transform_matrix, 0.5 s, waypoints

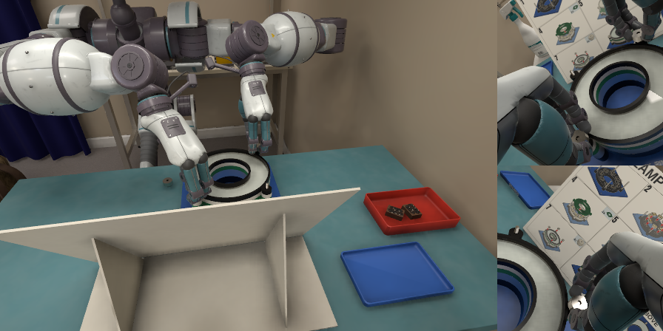R 747 241 96, 0 1 -100, 87 49 0, 12, tips 21 41 152, 34 75 154, 8 73 153. L 579 385 96, -1 1 -100, -97 -24 1, 11, tips 23 -43 152, 34 -73 154, 8 -75 153. Base. Camera 1206 332 482, -81 5 -59, 7 100 -2
right matrix: -0.486 0.874 0.000 0.747 0.874 0.486 0.009 0.241 0.008 0.004 -1.000 0.096; gripper: 0.012; thumb: 0.021 0.041 0.152; index: 0.034 0.075 0.154; middle: 0.008 0.073 0.153
left matrix: 0.239 -0.971 -0.010 0.579 -0.971 -0.240 0.006 0.385 -0.008 0.008 -1.000 0.096; gripper: 0.011; thumb: 0.023 -0.043 0.152; index: 0.034 -0.073 0.154; middle: 0.008 -0.075 0.153
base: 0.000 0.000 0.000

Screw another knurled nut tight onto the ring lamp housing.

right matrix: 0.034 0.999 0.009 0.747 0.999 -0.034 0.002 0.243 0.002 0.009 -1.000 0.097; gripper: 0.000; thumb: 0.024 0.059 0.146; index: 0.032 0.066 0.151; middle: 0.009 0.068 0.151
left matrix: -0.293 -0.956 -0.002 0.580 -0.956 0.293 -0.002 0.386 0.003 0.001 -1.000 0.096; gripper: 0.000; thumb: 0.023 -0.061 0.146; index: 0.032 -0.065 0.151; middle: 0.008 -0.067 0.150
base: 0.000 0.000 -0.001
